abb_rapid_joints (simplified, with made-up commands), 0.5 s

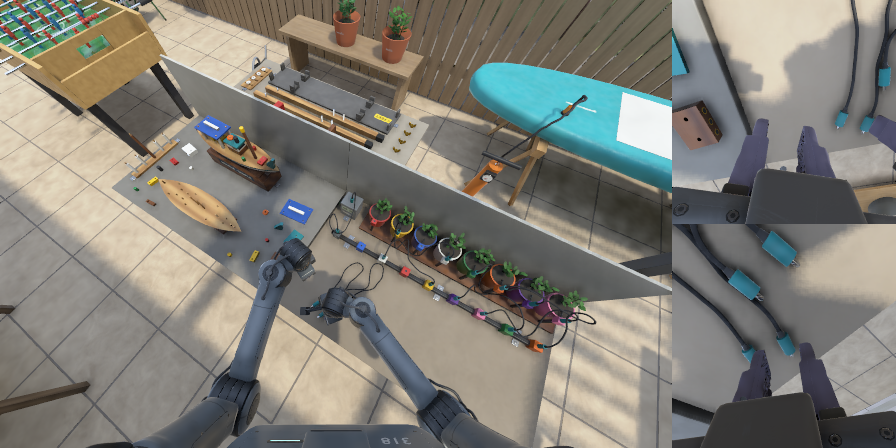R joints -7 1 -35 88 -34 -77 137, 263 36 63, -7 18 -98, -94 -35 0, 30. L joints -1 -3 -12 96 -31 -97 -13, 397 114 142, -1 1 -100, -82 -57 0, 30. Torso joints 625. Base. Head 0 66. Camera 220 0 955, 41 0 -91, 0 -100 0
T_ROB_R: MoveAbsJ [-6.8,0.8,-34.8,87.6,-33.6,-76.6,137.0], v10, fine, tool0;
T_ROB_R: g_MoveTo 29.8;
T_ROB_L: MoveAbsJ [-1.1,-2.7,-12.2,95.5,-30.7,-96.8,-12.8], v10, fine, tool0;
T_ROB_L: g_MoveTo 29.9;
Set_torso [625.2];
Set_base [0.0,0.0,0.0];
Set_head [0.0,65.9];

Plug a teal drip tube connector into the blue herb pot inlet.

T_ROB_R: MoveAbsJ [-5.3,-5.1,-19.0,73.0,-50.4,-63.8,131.4], v150, fine, tool0;
Set_base [0.0,-0.1,0.0];
